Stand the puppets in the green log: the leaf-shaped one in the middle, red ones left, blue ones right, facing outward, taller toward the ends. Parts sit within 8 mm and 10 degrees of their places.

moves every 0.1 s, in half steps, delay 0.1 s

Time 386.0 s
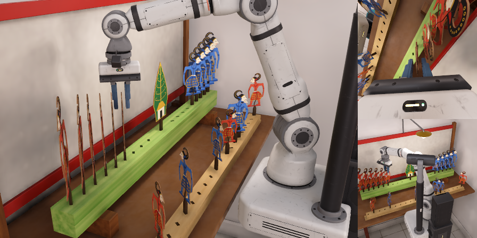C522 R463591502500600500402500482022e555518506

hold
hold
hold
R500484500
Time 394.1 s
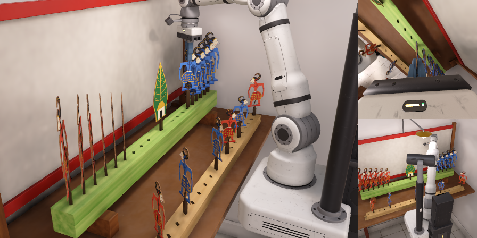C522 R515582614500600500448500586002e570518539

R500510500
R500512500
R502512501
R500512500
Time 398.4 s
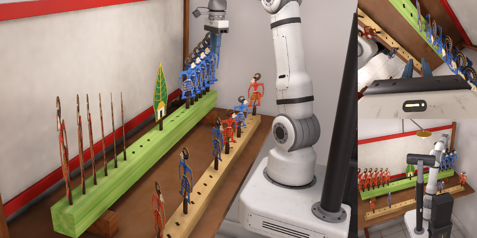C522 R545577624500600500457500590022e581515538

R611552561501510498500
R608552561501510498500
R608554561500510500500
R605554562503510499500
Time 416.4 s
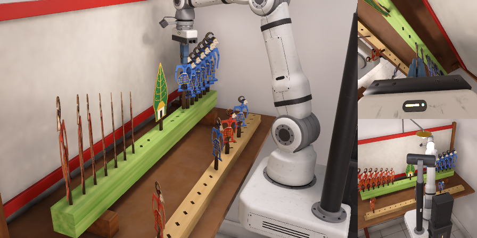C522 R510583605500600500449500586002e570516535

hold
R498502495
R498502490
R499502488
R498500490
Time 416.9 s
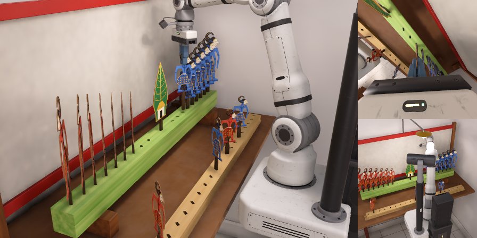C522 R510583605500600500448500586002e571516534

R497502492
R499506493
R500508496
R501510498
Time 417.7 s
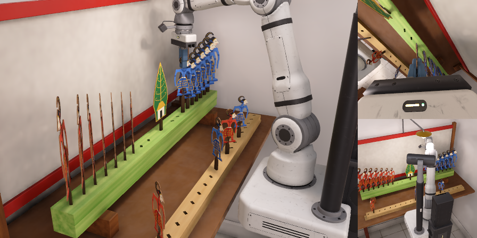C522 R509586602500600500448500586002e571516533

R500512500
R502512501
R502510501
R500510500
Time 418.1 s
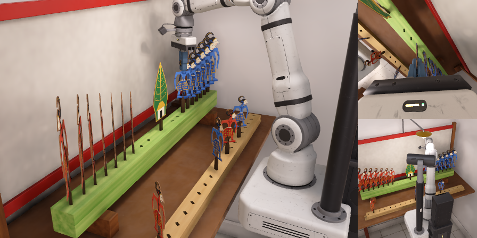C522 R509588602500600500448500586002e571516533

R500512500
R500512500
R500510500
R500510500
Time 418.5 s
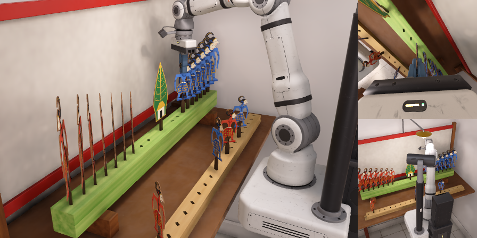C522 R509591602500600500448500586002e570516534

R500510500
hold
hold
hold
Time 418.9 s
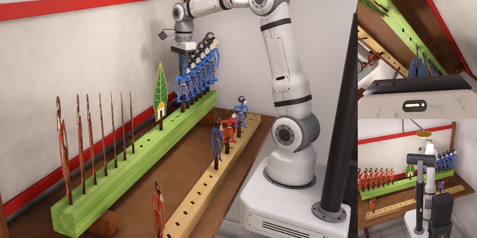C522 R509593602500600500448500586002e570516534

R500500500500500500520
hold
hold
hold
hold
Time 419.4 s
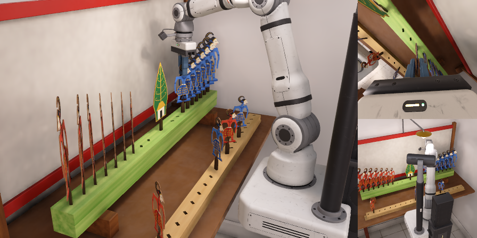C522 R509593602500600500448500586016e570516534

hold
hold
hold
hold
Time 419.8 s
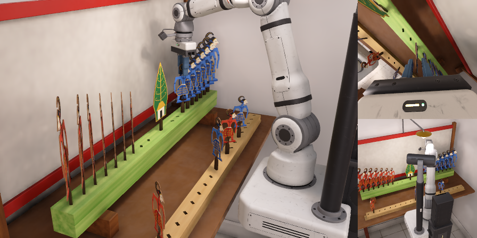C522 R509593602500600500448500586022e570516534

hold
hold
hold
R502486501
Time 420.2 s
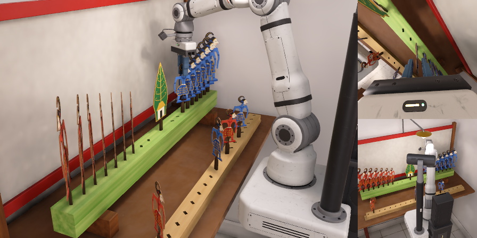C522 R509593602500600500448500586022e570516534

R500468500
R496446498500502500500
R493432497500504500500
R489434490500508500500
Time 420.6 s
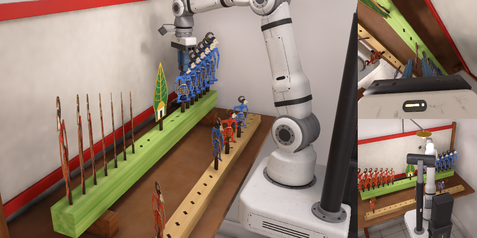C522 R509587602500600500449500586022e571516533

R488444479500514500500
R499466460500526500500
R514486442500538500500
R528510420500550500500
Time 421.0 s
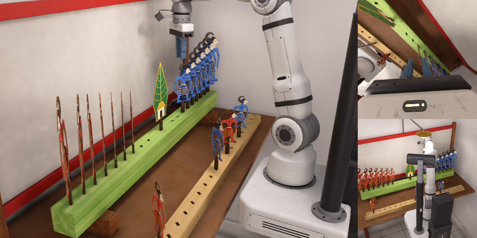C522 R507576598500600500459500591022e572515530

R537528402500560500500
R544540392498566499500
R547546390498570499500
R547550390499570497500
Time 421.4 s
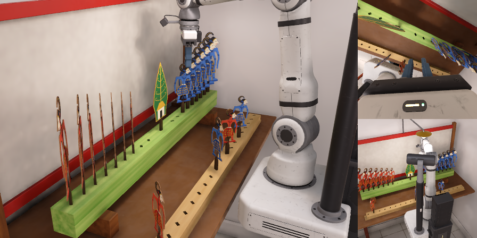C522 R514580578500600500499500600022e584511517

R548550388499570497500
R547550390498570499500
R547550390500570500500
R546550391500568500500
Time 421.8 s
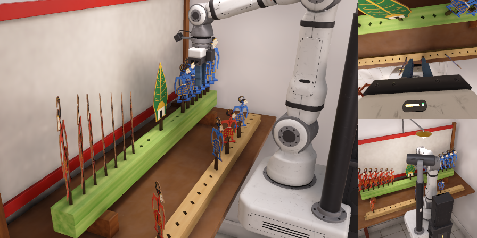C522 R523590558500600501543499590022e599510504

R544548397498564499500
R536540413498554499500
R528530431498544499500
R518520451497530501500
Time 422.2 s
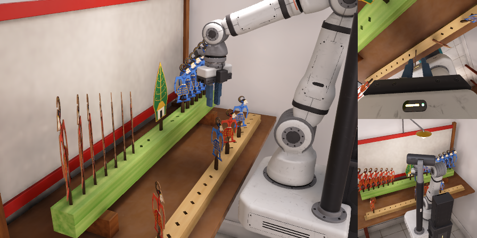C522 R532600535500600501580499561022e615513500

R512512470497520501500
R506506487
hold
hold
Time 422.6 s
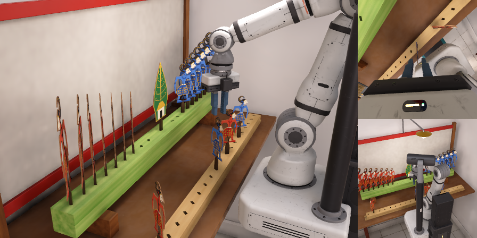C522 R536604526500600500590500543022e620514500

hold
R498526499
R499552497
R499566497
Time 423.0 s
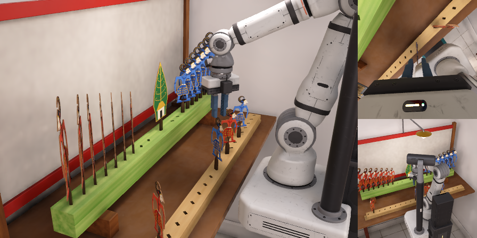C522 R536606526500600500590500543022e619514500

R500560500
R502536501
R500512500
R500500500
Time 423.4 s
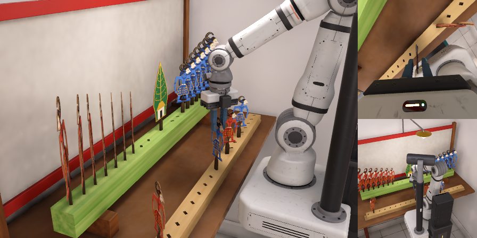C522 R536618526500600500590500543022e613512502

hold
hold
hold
R500500500500500500478
R500500500
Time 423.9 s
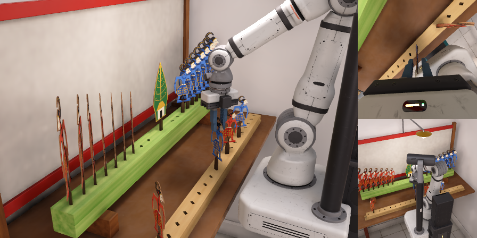C522 R536618526500600500590500544022e613512502

hold
hold
hold
hold
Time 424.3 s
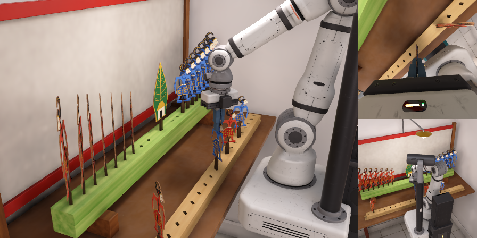C522 R536618526500600500590500544002e613512502

R500492500
R500476500
R500452500
R501426498
R497416507500494500500
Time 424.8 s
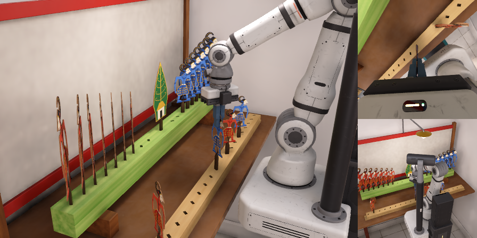C522 R536613526500600500590500543002e616513501

R488420525500482500500
R475436550500466500500
R464448572501448498500
R456458590500436500500
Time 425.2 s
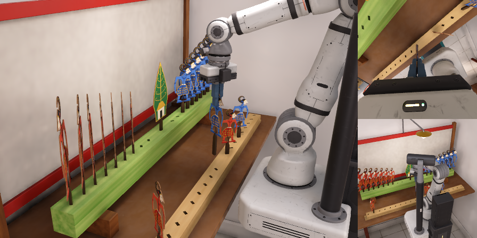C522 R534597531499600500584501555002e618514499

R451464601502430501500
R449468604502426501500
R449470604502424501500
R448472606502424501500
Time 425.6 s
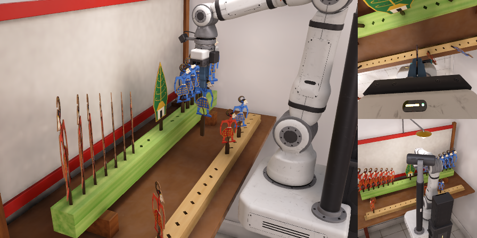C522 R524588551500600500547500588002e601510503

R448474606502424501500
R448482606501424503500
R449492604501426503500
R453502595502432501500
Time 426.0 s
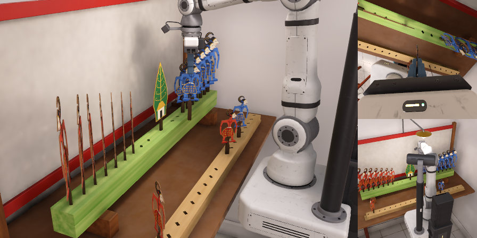C522 R514583574500600499494501600002e585511515

R462512582502444501500
R474516561502458501500
R486512540502474501500
R494506522502486501500
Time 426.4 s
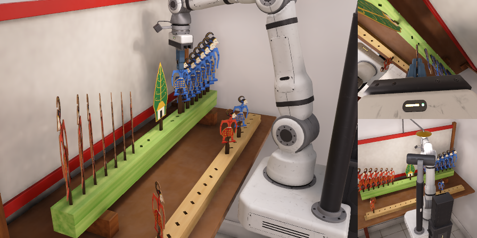C522 R506584590500600499457501590002e573514528

hold
hold
hold
hold
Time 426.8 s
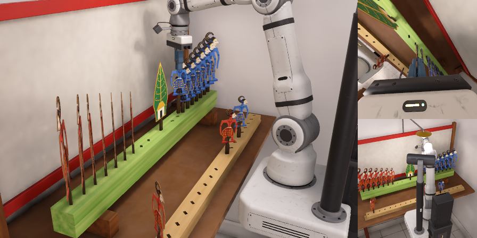C522 R505586594500600500449500586002e571515529

hold
R499500497
R499500493
R499500488
R497500488
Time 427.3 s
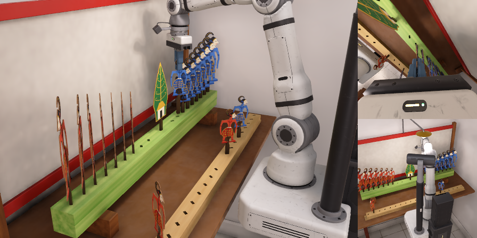C522 R505586593500600500449500586002e571515529

R498502490
R499504493
R499506493
R500508496
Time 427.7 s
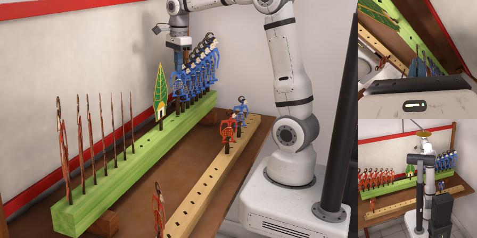C522 R504586591500600500449500586002e572514528

R500510500
R500510500
R500512500
R500512500
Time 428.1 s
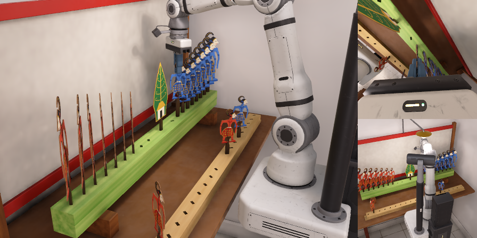C522 R504589591500600500449500586002e572514528

R500512500
R500512500
R500510500
R500510500
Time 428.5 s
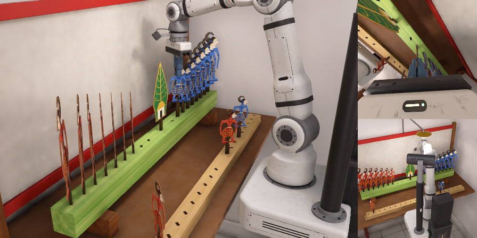C522 R504591591500600500449500586002e571515528

R500510500
R501512498
R500512500
R502512501
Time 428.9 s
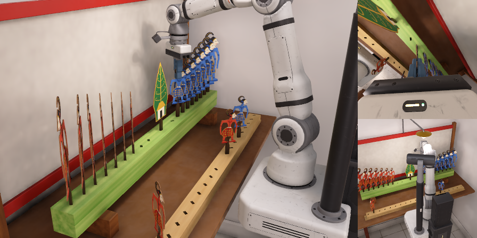C522 R504593591500600500449500586002e571515529

R502510501
R500508500
hold
hold
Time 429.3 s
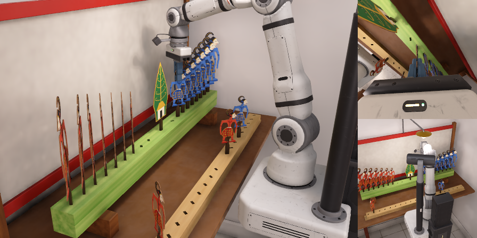C522 R504596591500600500449500586002e571515529

hold
R501500498500500500520
hold
R500500500
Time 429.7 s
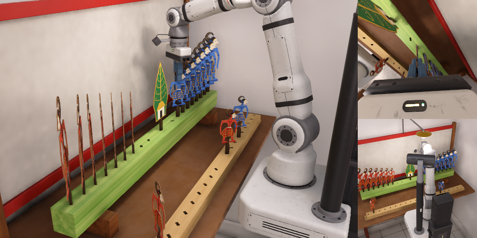C522 R504596591500600500449500586003e571515529

hold
hold
hold
hold
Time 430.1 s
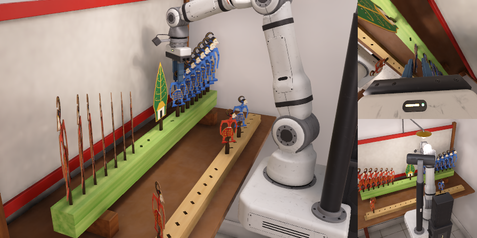C522 R504596591500600500449500586022e571515529

hold
hold
R500484500
R499466502
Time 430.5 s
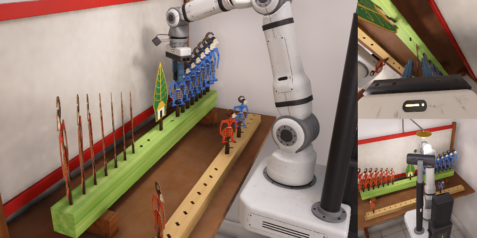C522 R504596591500600500449500586022e571515529

R497442501500498500500
R496428498500496500500
R493430486500492500500
R496444467500488500500
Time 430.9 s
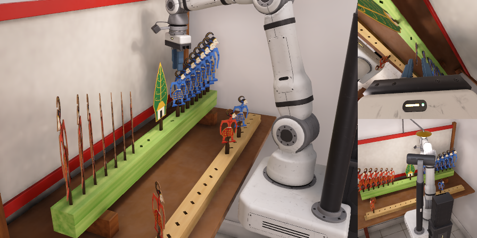C522 R504583591500600500447500585022e572514528

R500464438500482500500
R507482410500476500500
R509500387500470500500
R507512375498468499500
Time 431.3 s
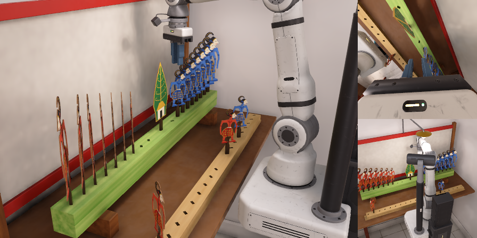C522 R503577579500600501437499578022e577512521

R502520373498468499500
R497522373497468501500
R494524371499468502500
R491524372500466500500
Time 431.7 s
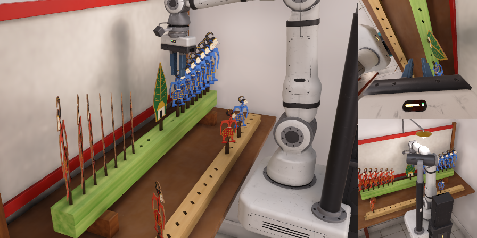C522 R503581549500600500419500559022e587510511

R489524373498466499500
R487526372498468499500
R489526373497468501500
R487526372497468501500
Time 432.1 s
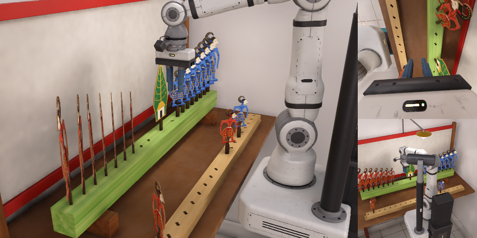C522 R501586522500600501407500537022e592510509

R487524372498468499500
R485526372498466499500
R487526372497466501500
R487526372497468501500
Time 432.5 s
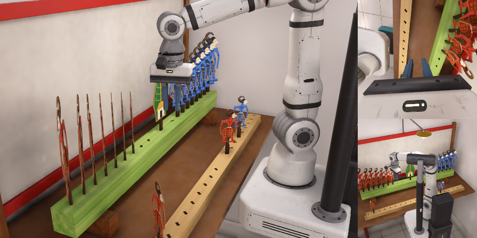C522 R498591495500600501401500514022e589510508

R487526372498468499500
R485526372498468499500
R485524372497468501500
R486524370497468501500
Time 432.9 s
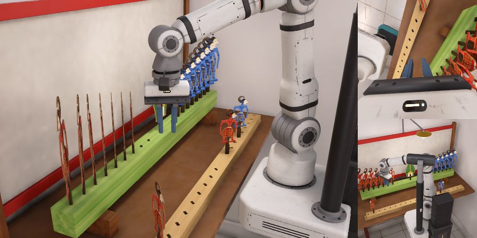C522 R496597468500600501400500490022e580511503

R486526370498466499500
R484526373498466499500
R487524386497472501500
R490520403497476501500
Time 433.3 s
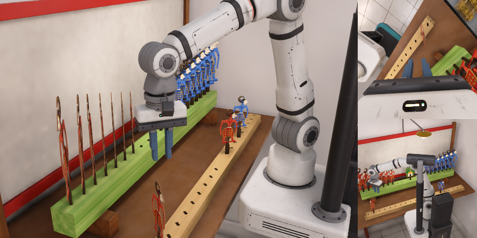C522 R493601445500600500405501469022e568514492

R490514431500482500500
R492510456500490500500
R496504480
R500500496497498501500
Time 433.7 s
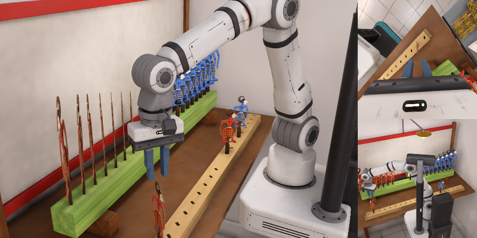C522 R491604429500600501410500456022e562518484

hold
hold
R500526500500502500500
R499552502
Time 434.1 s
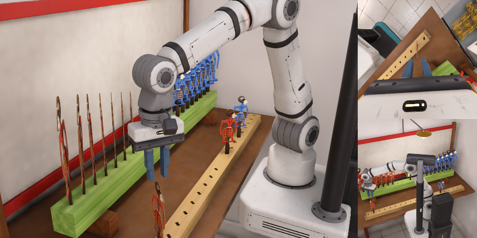C522 R491604429500600500410500456022e562518484

R499566502
R497562501
R500538500
hold
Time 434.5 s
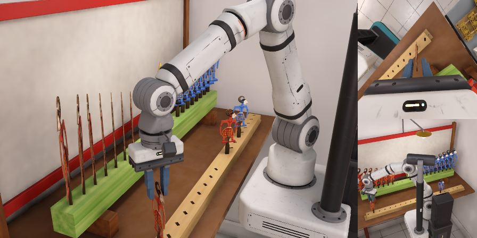C522 R491618429500600500410500456022e559520481

hold
hold
R500500500500500500478
hold
hold
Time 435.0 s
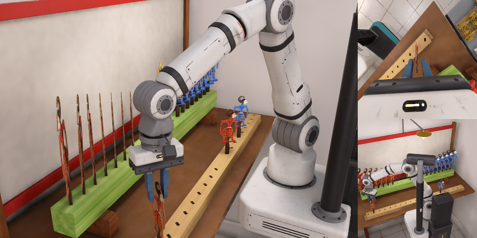C522 R491618429500600500410500456022e558520481

hold
hold
hold
R500498500
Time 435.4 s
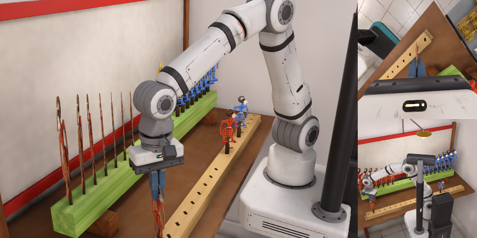C522 R491618429500600500410500456002e558520481

R500486500
R500466500
R501438498
R499418502
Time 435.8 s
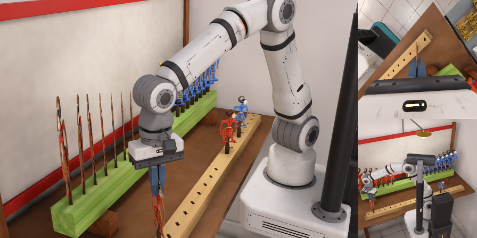C522 R491615429500600500410500456002e559520482

R497416525500502500500
R496428556500504500500
R493442590500506500500
R493456614500508500500
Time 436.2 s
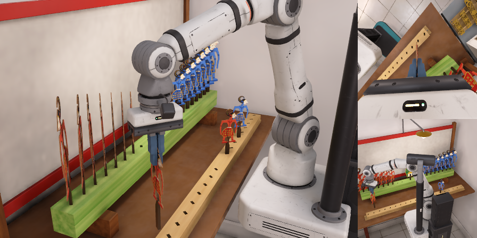C522 R491597437500600499409499458002e564517487

R492466626500510500500
R491470628503510499500
R491474628503508499500
R488476629502508501500
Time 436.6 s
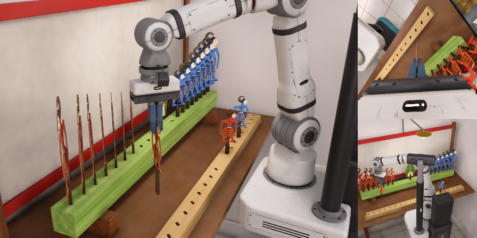C522 R489590463500600499406500465002e572513498

R487476631502508501500
R488478629502510501500
R486480630500510500500
R481482630501510498500
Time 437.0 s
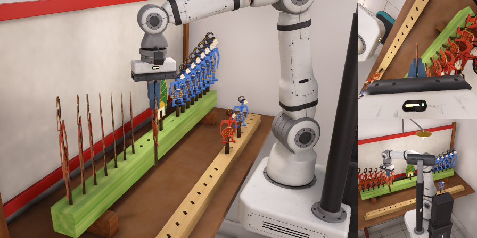C522 R487585490500600499404499471002e578511505

R471488628503510499500
R461498621502510501500
R448510602502508501500
R439516580502506501500
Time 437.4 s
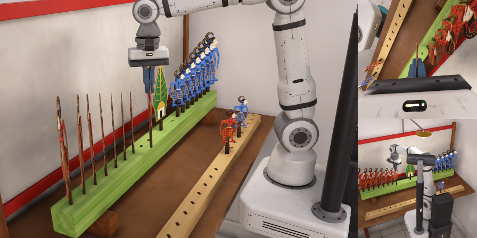C522 R481583517500600499402500478002e574512509

R444516549502506501500
R460510528
R482504511
hold
